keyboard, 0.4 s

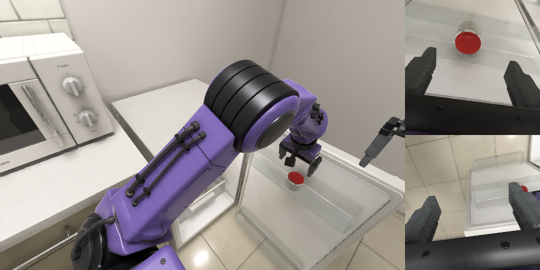R 341 242 194, 0 100 0, -62 0 79, 94. L 330 467 434, 24 95 19, -62 0 78, 94. Camera 779, 0 62 79, 100 0 0

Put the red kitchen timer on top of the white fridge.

L> d17 f35 w10
